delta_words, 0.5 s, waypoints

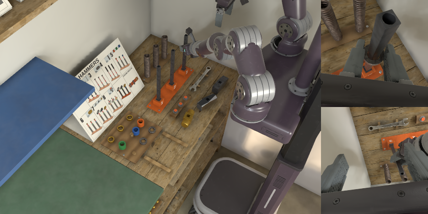R 295 1060 1355, 0 100 0, -53 0 -85, 94. L 135 1260 1375, -31 62 72, 92 0 39, 33. Base. Camera 1452, 1 79 62, 100 -1 0

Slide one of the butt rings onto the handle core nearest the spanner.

R right 0 tipaway 0 L down 101 near 1 tipaway 0 close 33 B500500500
